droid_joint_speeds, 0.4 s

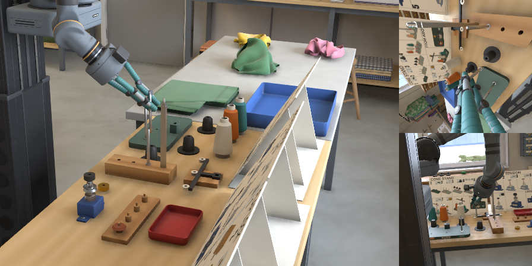R joints 28 39 55 124 75 55 -134, 512 -259 156, 67 29 -68, -34 -70 -63, 13. Torso joints 878. Base. Camera 1075 -1656 682, -27 89 -37, 95 30 3

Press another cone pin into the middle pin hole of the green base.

[-0.18, -0.05, 0.01, 0.17, -0.28, -0.05, -0.23, 1.00, 0.000, 0.000, 0.000, 0.000]
